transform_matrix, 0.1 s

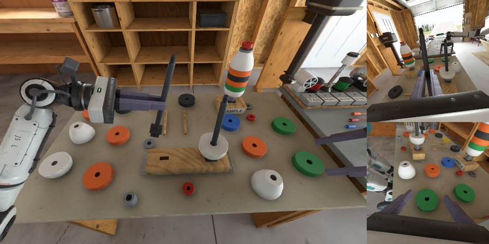R 394 -460 76, 23 68 -69, 95 -32 0, 107. L 474 66 228, 23 -93 -29, -97 -23 -4, 15. Base. Head 0 46. Camera 150 0 489, 69 0 -72, 0 -100 0
right matrix: 0.225 0.946 0.233 0.394 0.656 -0.324 0.682 -0.460 0.720 -0.001 -0.694 0.076; gripper: 0.107
left matrix: 0.024 -0.973 0.229 0.474 -0.288 -0.226 -0.930 0.066 0.957 -0.044 -0.286 0.228; gripper: 0.015
base: 0.000 0.000 0.000
head: 0.001 0.810

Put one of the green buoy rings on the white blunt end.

right matrix: 0.227 0.946 0.232 0.394 0.659 -0.325 0.679 -0.460 0.717 -0.001 -0.697 0.076
left matrix: 0.017 -0.971 0.239 0.433 -0.126 -0.240 -0.963 0.069 0.992 -0.014 -0.126 0.243; gripper: 0.000
